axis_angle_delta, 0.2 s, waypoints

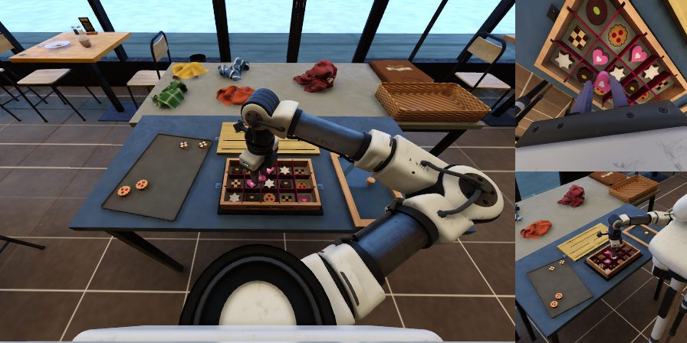R 576 -5 73, 0 1 -100, 81 -59 0, 30. Base. Head 0 52. Camera 246 0 511, 62 0 -78, 0 -100 0

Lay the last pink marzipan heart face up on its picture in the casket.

position: -1.4 -5.7 0.0; rotation: -0.04 0.00 1.00 13.6; gripper: 2.8
